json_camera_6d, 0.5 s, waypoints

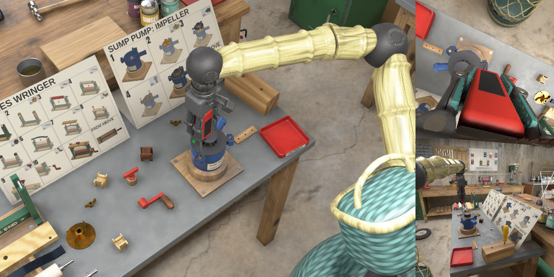R -16 -32 1364, -4 59 80, -69 56 -45, 42. Base. Camera 1371, 3 -59 -80
{"arm": {"position": [-0.016, -0.032, 1.364], "rotation": [0.721, 0.573, -0.391, -0.692, 0.565, -0.450], "gripper": 0.042}, "base": [0.000, 0.000, 0.000]}

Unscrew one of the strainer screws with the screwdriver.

{"arm": {"position": [-0.017, -0.025, 1.376], "rotation": [0.726, 0.564, -0.393, -0.687, 0.568, -0.453], "gripper": 0.032}, "base": [0.000, 0.000, 0.000]}
